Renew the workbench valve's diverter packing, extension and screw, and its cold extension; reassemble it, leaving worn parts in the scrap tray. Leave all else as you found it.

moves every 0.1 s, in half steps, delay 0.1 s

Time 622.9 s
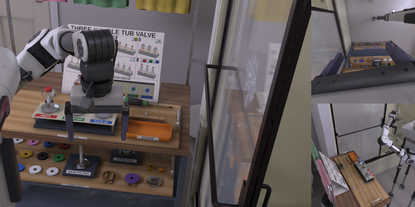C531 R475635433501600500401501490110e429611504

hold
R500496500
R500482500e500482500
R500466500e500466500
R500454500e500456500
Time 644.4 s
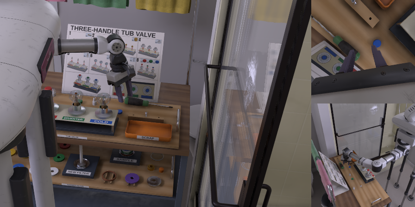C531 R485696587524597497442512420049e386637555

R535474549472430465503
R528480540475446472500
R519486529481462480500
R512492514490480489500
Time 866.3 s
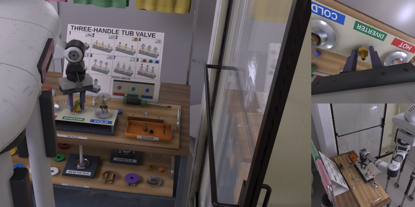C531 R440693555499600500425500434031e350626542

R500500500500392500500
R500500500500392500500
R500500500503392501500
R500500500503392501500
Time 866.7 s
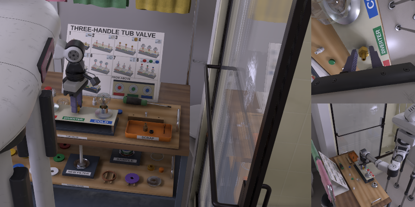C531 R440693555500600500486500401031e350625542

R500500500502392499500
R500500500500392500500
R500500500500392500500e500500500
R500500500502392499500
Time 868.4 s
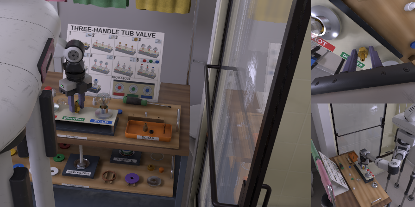C531 R440693555500600500569500572031e351619541

hold
hold
R501500502500504500500
R501500502500540500494
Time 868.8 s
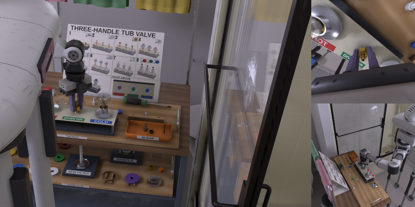C531 R439693555500600500570500572021e351619541

R501500502500582500500
R501500502500604500500
R500500500500608500500
R500500500497608499500
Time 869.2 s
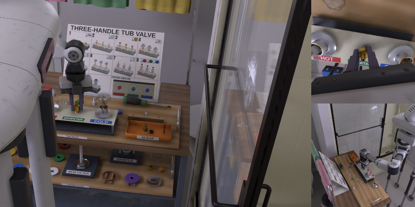C531 R440693555500600501598500520021e351620542

R500500500497608499500
R500500500498608501500
R500500500498608501500
R498500501498608501500
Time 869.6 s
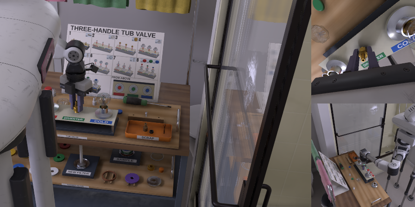C531 R440693555500600501582501443021e351622542

R498500501498608501500
R498500501498608501500
R498500501498608501500
R498500501498608501500
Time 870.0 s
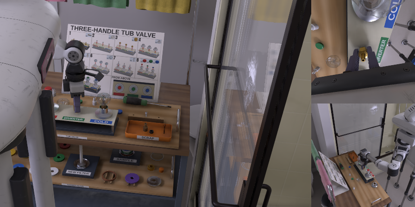C531 R440694555500600501506501400021e350624542

R496500502498608501500
R497500504496608502500e501512502
R497500504496608502500
R497500504498608501500
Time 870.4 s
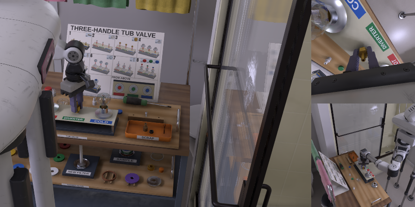C531 R440694555500600500440501420021e350626542

R497500504498608501500
R497500504498608501500
R498500505498608501500
R498500505498608501500
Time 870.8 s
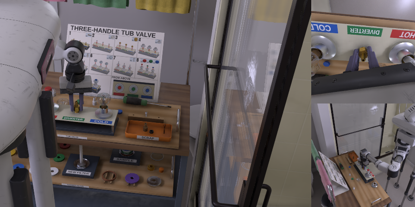C531 R440694555500600500400500498021e350627542

R500500504498608501500
R500500504500608500500
R500500504500608500500
R500500504500608500500
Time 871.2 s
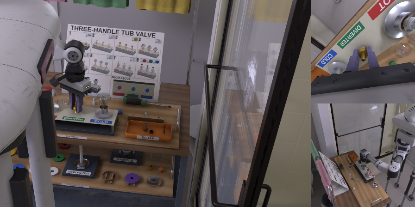C531 R440694555500600500423500563021e350628542

R500500504500604500500
R502500504500568500500
R502500504500526500500
hold
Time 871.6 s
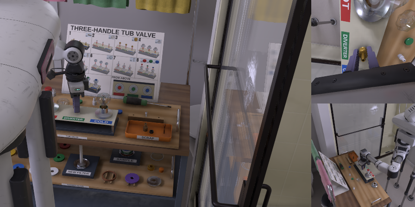C531 R439694555500600501473499596021e349629542

hold
R500500500500500500500
hold
hold
hold
R500500500500500500510
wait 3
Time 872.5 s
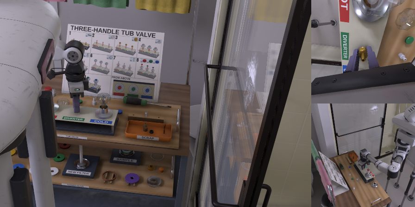C531 R439694555500600501473499596021e349629542

hold
hold
R500500500500498500500
R501500502500466500500
R502500504500424500500
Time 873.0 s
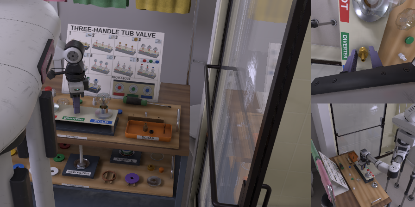C531 R439694555500600501473499596031e349629542

R501500502500400500500
R500500500500392500500
R500500500500392500500e500498500
R500500500501392502500
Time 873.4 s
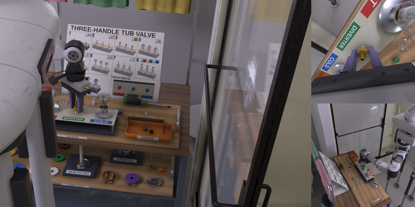C531 R440694555500600500419500559031e350627542

R500500500501392502500
R500500500502392499500
R500500500502392499500e499498498
R500500500500392500500
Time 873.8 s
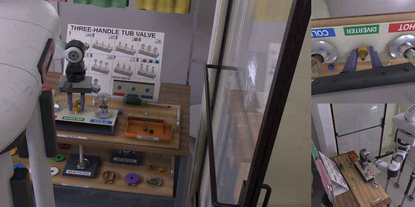C531 R440694555500600500402500483031e350626542

R500500500500392500500
R500500500503392501500e500494500
R500500500503392501500
R502500499500392500500
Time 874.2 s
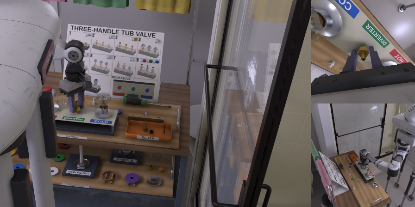C531 R440694555500600501453500412031e350625542

R500500500500392500500
R500500500502392499500
R500500500502392499500e502496499
R500500500500392500500
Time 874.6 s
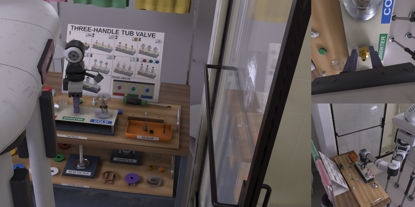C531 R440694555500600500521500402031e350623542

R500500500500392500500
R500500500501392502500
R500500500503392501500e500494500
R500500500503392501500
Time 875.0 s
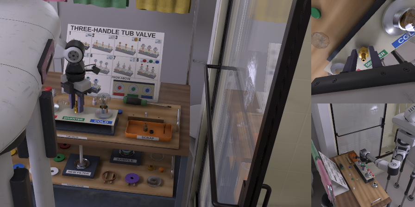C531 R440694555500600500590500456031e351621542

R500500500500392500500
R500500500500392500500
R500500500503392501500
R500500500503392501500
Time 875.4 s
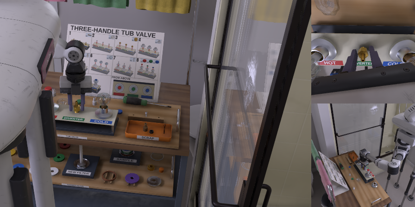C531 R440694555500600500594500535031e351618541

R500500500500424500500
R500500500500468500500
hold
R500500500500500500485
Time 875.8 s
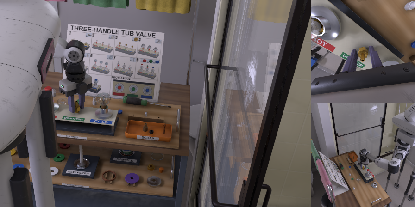C531 R440694555500600500570500572031e352617541

hold
hold
hold
hold
hold
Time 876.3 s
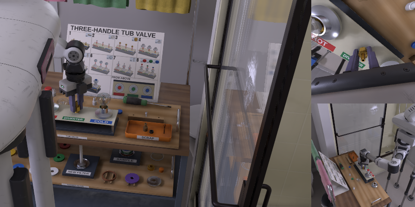C531 R439694555499600500570500572022e352617541

hold
R501500502500532500494
R501500502499576498500
R501500502499602498500
R501500502497608499500
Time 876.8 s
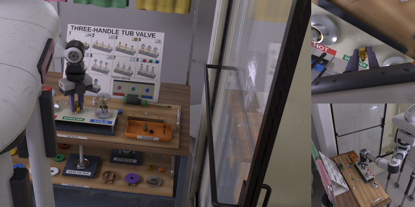C531 R440694555499600500586500551021e351618541

R500500500497608499500
R500500500497608499500e496522502
R500500500498610501500
R500500500498610501500
